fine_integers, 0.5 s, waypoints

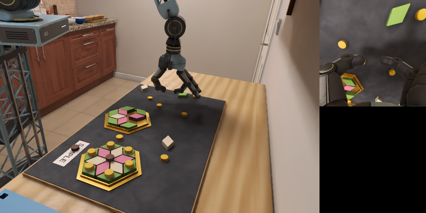R 695 -100 70, -1 0 -100, 98 -22 0, 34, tips 0 -30 158, 30 125 157, 0 27 160, -30 125 157. Camera 610 -1037 478, 4 89 -46, 100 -2 5
69477,-9957,6986,-24543,-19594,98,3382,0,-3004,15783,3034,12456,15690,0,2708,16000,-3034,12468,15697

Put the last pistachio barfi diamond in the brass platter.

76496,-2490,5564,-26530,-16902,13,3373,0,-2924,15790,3034,12449,15695,0,2697,15991,-3034,12396,15686
